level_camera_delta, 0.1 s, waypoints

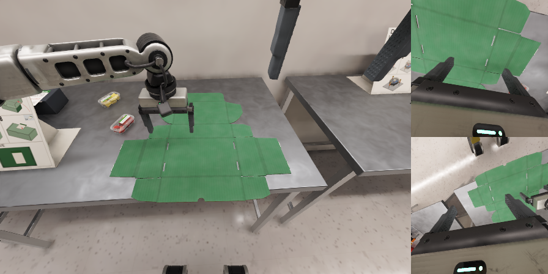R 149 90 196, 3 100 0, -99 3 10, 110. L -102 334 335, 0 100 0, -100 0 -2, 110. Base. Head 0 48. Camera 478, 0 74 67, 100 0 0

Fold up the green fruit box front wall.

R497526509500516496500 L500500500500502500500 B499500500 E500498
